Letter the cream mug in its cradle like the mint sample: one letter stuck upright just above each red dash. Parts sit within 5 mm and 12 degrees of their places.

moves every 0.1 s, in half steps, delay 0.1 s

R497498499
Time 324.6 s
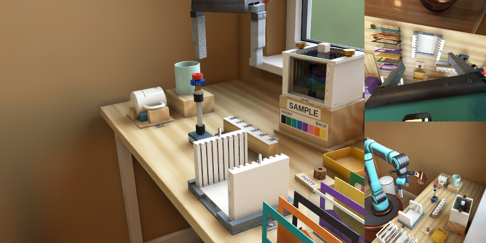C522 R515544418500600500428500570110

B503503500
B510510500
B520519500
B529529500
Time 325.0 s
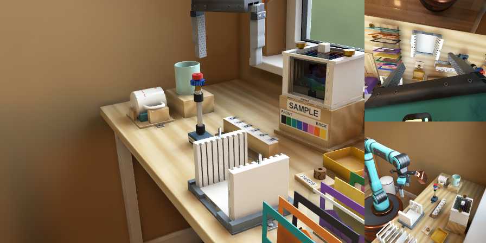C522 R515544421500600500428500570110

B538537500
B544543500
B547546500
B547547500
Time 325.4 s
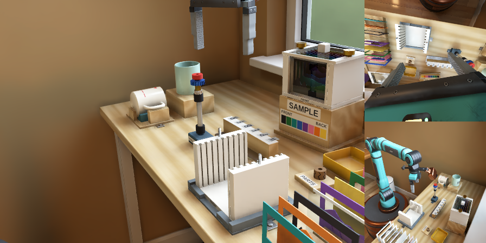C522 R515544443500600500428500570110

R496496498 B546545500
B543541500
B537535500
B529528500
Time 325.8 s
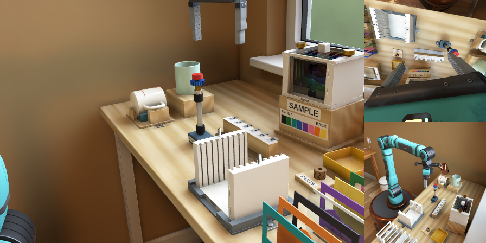C522 R514544469500600500428500570110

B519519500
B509509500
hold
hold
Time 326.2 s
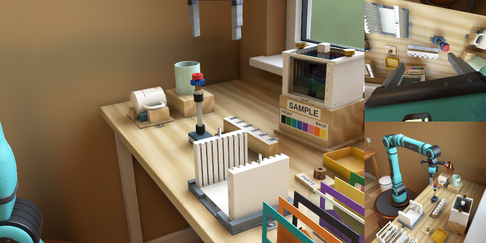C522 R514544478500600500428500570110

hold
hold
hold
hold
R509502492503492501460
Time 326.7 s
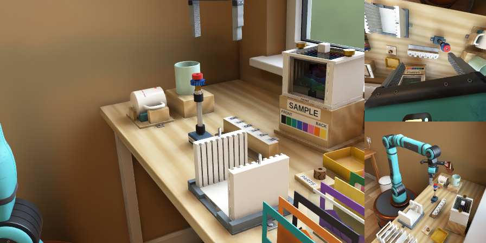C522 R514544478500600500428500570110

R523508483506482501460
R541518471509466504460
R551526465515450505460
R561536458521434503475
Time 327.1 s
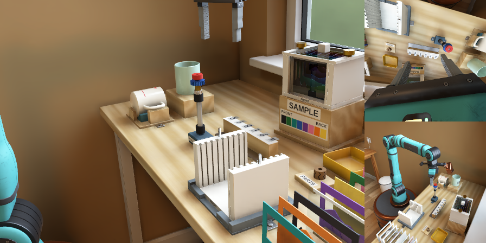C522 R518545476499600503422497563069

R565544454525424503500
R567556452528418499500
R568568454529418498500
R566580458530422495500
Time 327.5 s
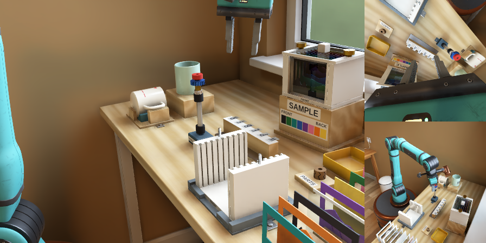C522 R529553468493599515403489523044

R562592463531426492500
R555606467527436490500
R547618473524444489500
R536628482516460492500
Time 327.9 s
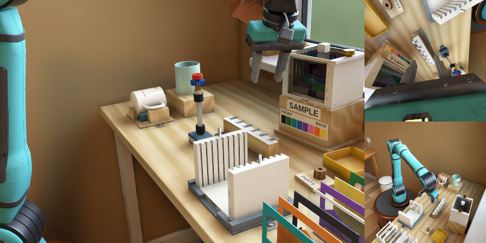C522 R541569461487595528403493477044

R524630489511474495500
R512616497505486497500
R504594502
R499560503
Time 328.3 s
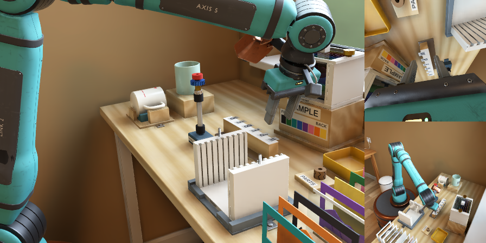C522 R547592459484593534409499458044

R498536504
hold
R498504501
hold
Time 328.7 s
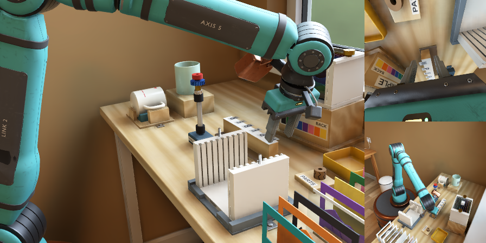C522 R547601459484593534410500457044

hold
hold
hold
R496494500
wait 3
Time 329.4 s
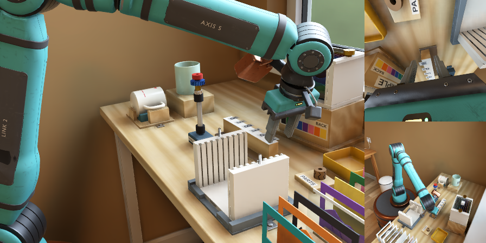C522 R547600460484593533410500457044

hold
R493508504
R492522510
R489536516
R490542518
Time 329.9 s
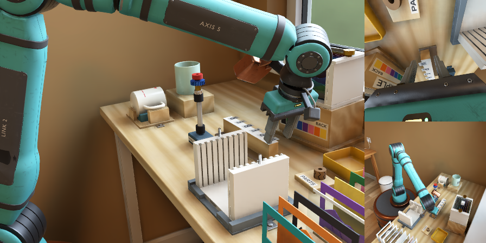C522 R546602460484593533410500457044

R489542516
R491538515
R491530513
R494522509
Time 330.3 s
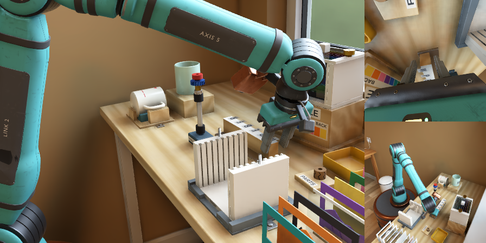C522 R545610463484593533410500457044

R496510505502500499500
R497502502502500499475
hold
hold
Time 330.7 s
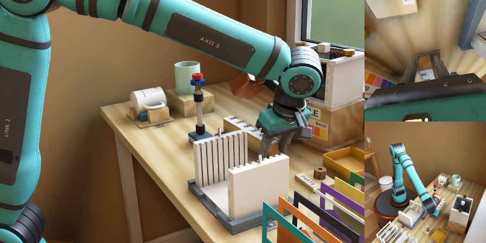C522 R544613464484593534410500457038

hold
R497496499500500500500
R497496502
R494496506
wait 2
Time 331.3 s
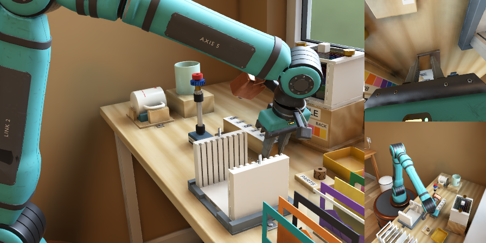C522 R544613465484593534410500457028

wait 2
R496496509
R494496520500496500500
R490496537500494500500
R487496554500492500500
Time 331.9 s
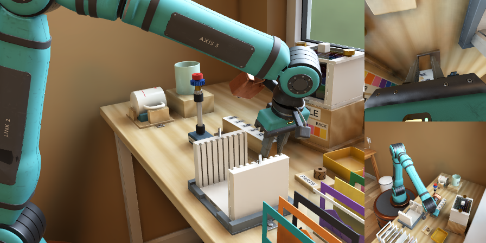C522 R544613466484593534410500457028

R483496570503490501500
R479496582503488501500
R477496591503486501500
R477496593503486501500
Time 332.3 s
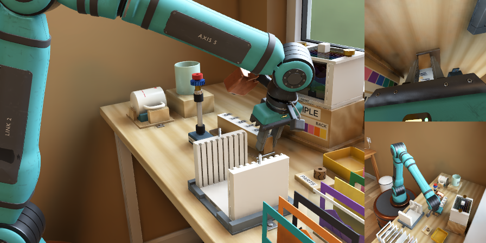C522 R542613476482593532412500452028

R477496591503488501500
R480496584503488501500
R482496576503490501500
R483496566500492500500
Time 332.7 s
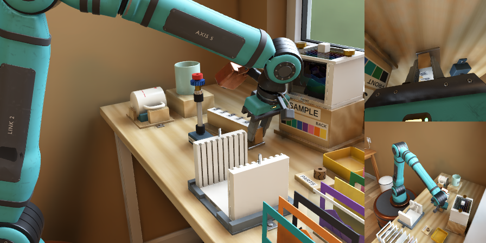C522 R538613491480593531417500445028

R485496550501494502500
R489494535503496501500
hold
R495494508503500501516
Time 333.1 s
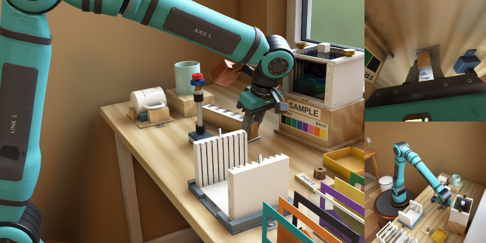C522 R536613501478593530419500441028

hold
R497496499
R499498498500500500500
R499496498
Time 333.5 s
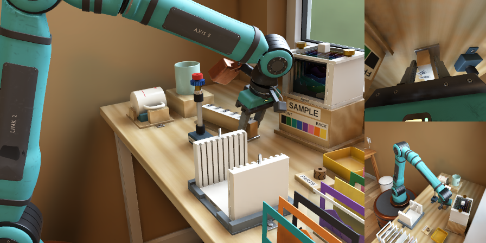C522 R536613502478593531419500441044

R501484494
R504470491
R509450485
R511440481
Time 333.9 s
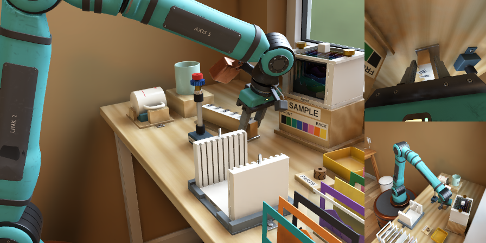C522 R536611501478593530419500441044

R509452485
hold
R499492498
hold
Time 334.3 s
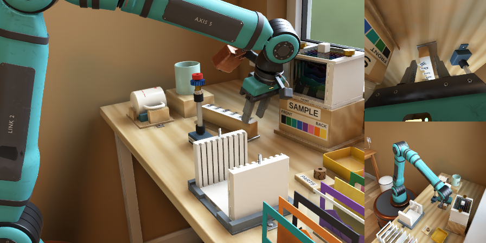C522 R538603499478593531419500441044

hold
R490482495500500500481
R480464491499500498500
R468440506492504495500
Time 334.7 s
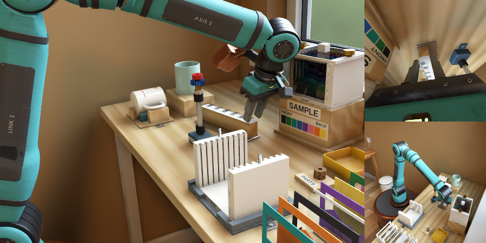C522 R537602498478593530419500441025

R463424531484510494500
R466426574474520488500
R475436606466528484500
R486452630464534480500
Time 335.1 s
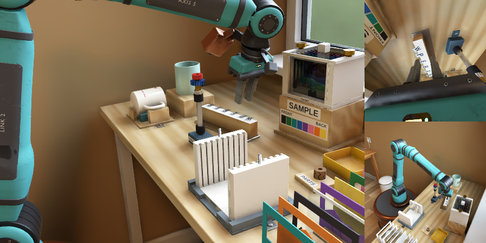C522 R532590505484596522415498447025

R493460642467536481500
R498470646471536485500
R503476650475536487500
R506484650479536492500
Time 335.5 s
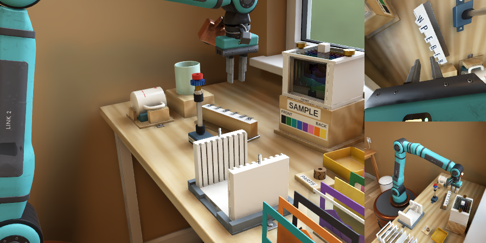C522 R531584529497600503406498467025

R509488651478536495500
R510492650477536498500
R512494649473534498500
R512496644470532498500
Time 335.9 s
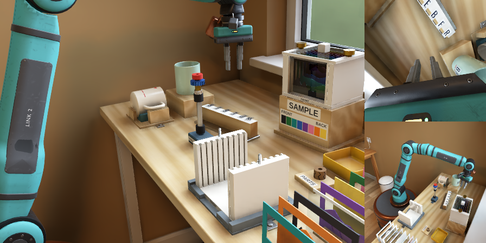C522 R533582556499599489401498489025

R512496637467528497500
R509498618472522497500
R508500594477516498500
R505500563487510499500
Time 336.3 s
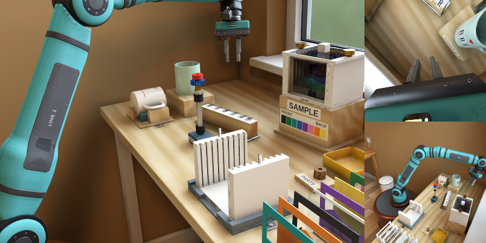C522 R535582579497596471400499506025

R503498538
hold
hold
R500498500
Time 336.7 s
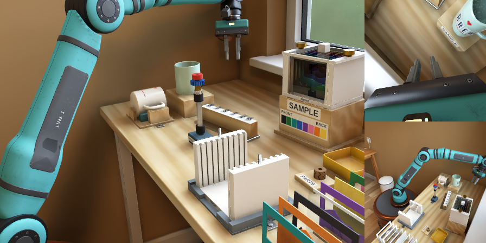C522 R536582586497594467400500509025

hold
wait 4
R498498497
hold
hold
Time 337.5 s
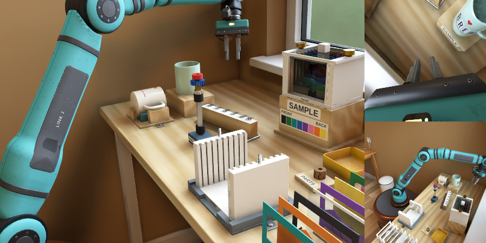C522 R536582586497594467400500509025

hold
R489496483499500498515
R478496466501502497500
R471492433506510494500
R473490406511520491500
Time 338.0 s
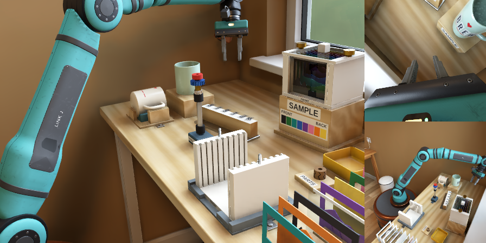C522 R535582584497594467400500509040

R482492379516530485500
R489494360520538483500
R496498353523544480500
R500500351526548481500
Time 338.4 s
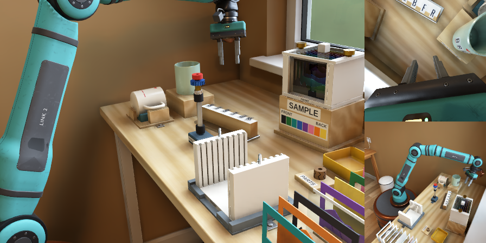C522 R531582565500597475403506525040

R505504352527550483500
R511508353528550484500
R516516354527550487500
R523524357529550489500
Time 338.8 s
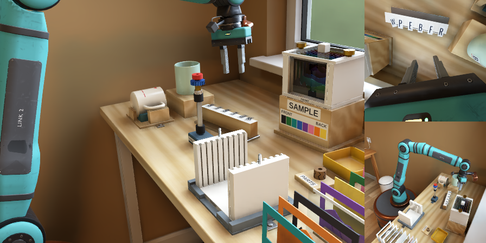C522 R532582539505599491416509553040

R530540365527546490500
R537554379523540492500
R538564411516528495500
R536566449508516497500
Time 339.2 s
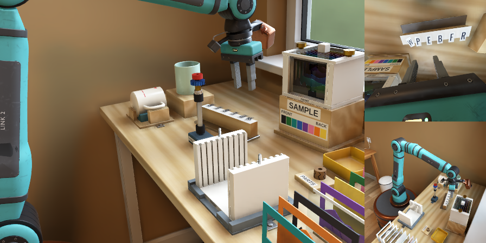C522 R537589515510599505435502576040

R526552478
R516534495
hold
R500502500
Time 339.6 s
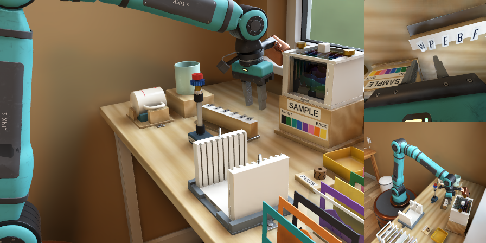C522 R543599509511599508441500581040

R498498501
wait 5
R497498502
hold
hold
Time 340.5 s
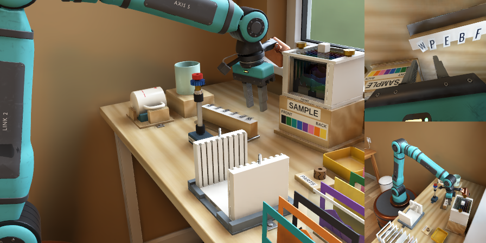C522 R543600509511599508441500580040

hold
R497508499
R497518499
R499526498
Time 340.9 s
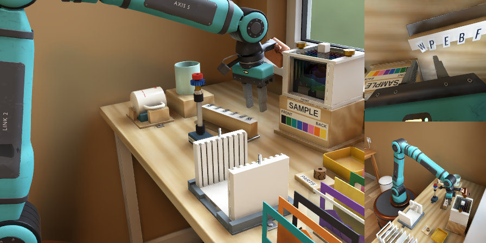C522 R543601509511599508440500580040

R499526498
R499520498
R497514499
hold
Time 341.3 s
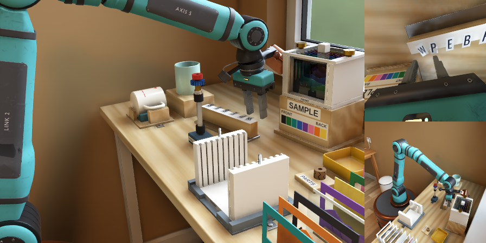C522 R543605509511599508440500580040

R494500499
R493498497
R490496495
R490496495
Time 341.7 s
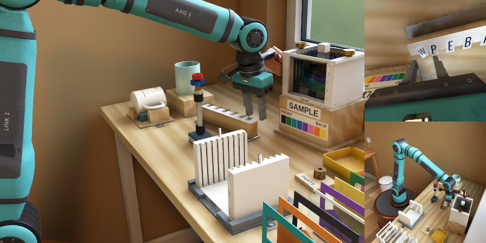C522 R543606509511599508440500580040

R490496495
hold
hold
hold
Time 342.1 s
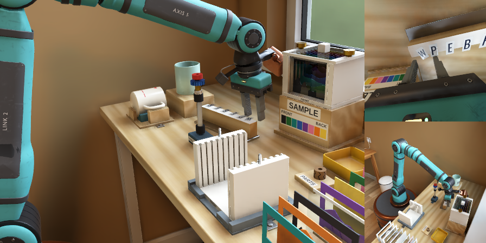C522 R541606508512599508441500580040

hold
R496498498
R493498497
R491498494
R491496494
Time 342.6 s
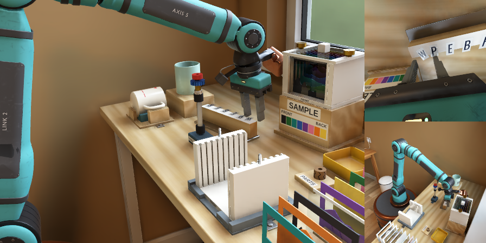C522 R541606507511599508441500580040

R492496495
hold
hold
hold
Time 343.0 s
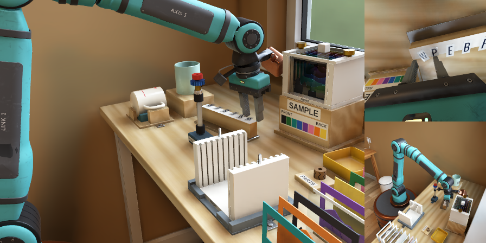C522 R540606507511599508441500580040

hold
R498498501500500500487
hold
hold
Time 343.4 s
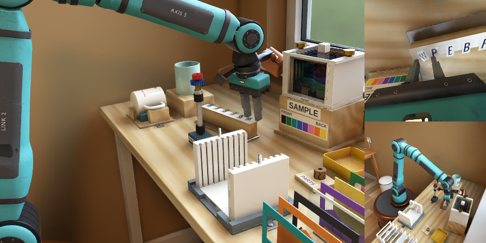C522 R540606507511599508441500580027

R499496498
hold
hold
R499498498
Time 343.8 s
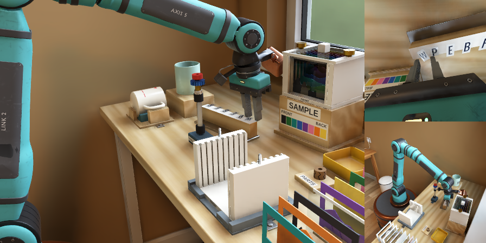C522 R540606507511599508441500580027

R502498496
R504498495
R507496496
R505496497
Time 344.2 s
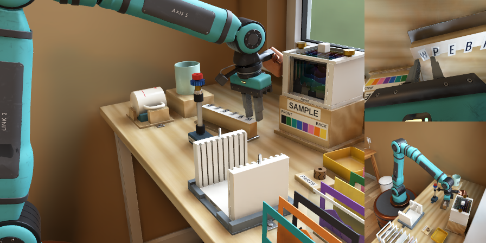C522 R541606506511599508441500580027

R506496498
R503498498
R503498498
hold
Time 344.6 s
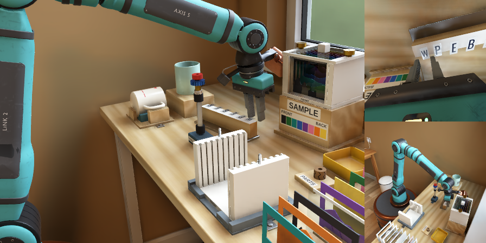C522 R542606506511599508441500580027

hold
R498496501
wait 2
R496498500
R494496502
R493496500
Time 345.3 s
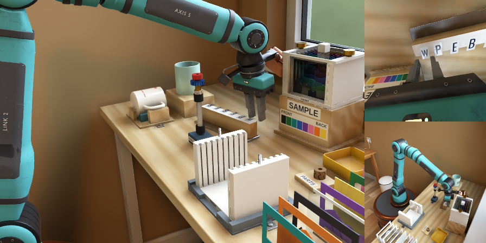C522 R543606506511599508441500580027

R492494498500500500497
R492496498
R490496499
R491496501500500500496
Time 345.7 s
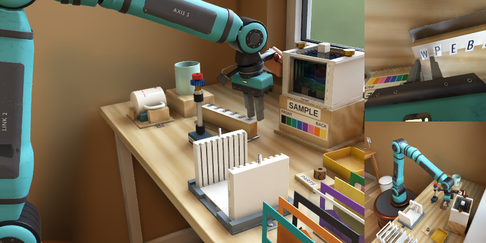C522 R542606506511599508440500580024

R494496502
hold
hold
hold
R497498499502500499494
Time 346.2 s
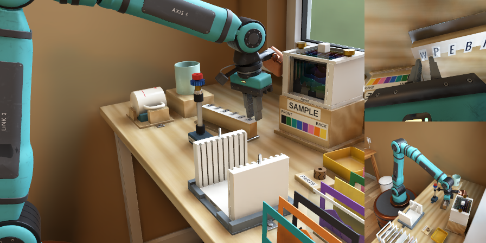C522 R541606506511599508440500580020

hold
R497498499500500500495
hold
hold
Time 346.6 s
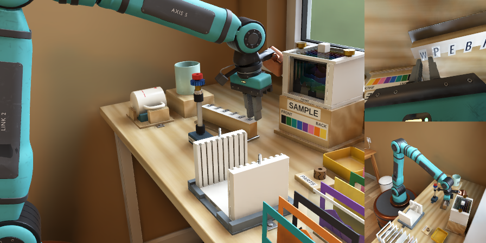C522 R541606506511599509441500580016

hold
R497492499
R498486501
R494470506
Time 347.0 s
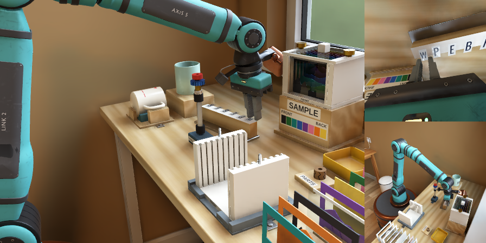C522 R541605506511599508441500580016

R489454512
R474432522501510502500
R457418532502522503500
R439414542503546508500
